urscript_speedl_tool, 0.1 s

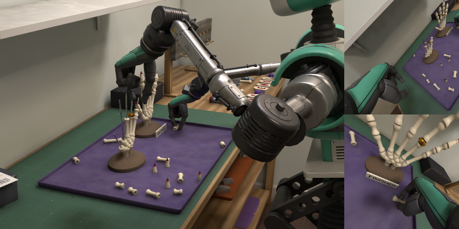R 36 624 1789, 0 100 0, -82 0 57, 0, tips 15 34 124, 16 55 125, 6 44 67, -10 40 59, -21 40 54. L -71 340 1179, 0 100 1, 77 0 -63, 10, tips 15 -29 125, 15 -65 126, 6 -43 74, -10 -41 66, -22 -39 60. Base. Camera 644, 1 31 95, 100 -3 0

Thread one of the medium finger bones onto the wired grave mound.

speedl(in_tool([0.032, -0.008, -0.091, 0.00, 0.00, 0.00]), a=5) # right
rq_move(255) # right
set_thumb([0.000, 0.000, 0.000]) # right
set_index([0.000, 0.000, 0.000]) # right
set_middle([0.000, 0.001, -0.012]) # right
set_ring([0.000, 0.000, 0.000]) # right
set_little([0.000, 0.000, 0.000]) # right
speedl(in_tool([0.000, 0.000, 0.000, 0.00, 0.00, 0.00]), a=5) # left
rq_move(227) # left
set_thumb([0.000, 0.000, 0.000]) # left
set_index([0.000, 0.000, 0.000]) # left
set_middle([0.000, 0.000, 0.000]) # left
set_ring([0.000, 0.000, 0.000]) # left
set_little([0.000, 0.000, 0.000]) # left
set_base([0.000, 0.000, 0.00])
